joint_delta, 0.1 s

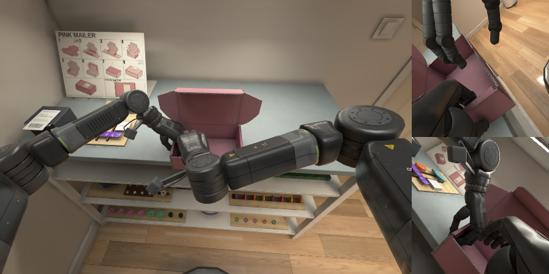R joints 85 14 -102 120 17 -86 92, 428 69 966, 39 6 -92, 86 34 39, 61, tips 15 9 124, 21 84 125, 4 85 125, -12 85 122, -27 87 109. L joints 67 36 -70 78 100 -70 -60, 504 130 890, 2 2 -100, 5 100 2, 3, tips 15 -40 123, 20 -58 125, 5 -58 124, -13 -58 120, -27 -57 109. Torso joints 316. Base. Head 2 45. Camera 85 4 1408, 69 2 -73, 4 -100 0

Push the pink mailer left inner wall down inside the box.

R470427493467462372568490t501510500i500494500m500497500r500498500l500497500 L497500497500497502501497t506462477i500521490m500510496r500502499l499502500 B500500500 E499499
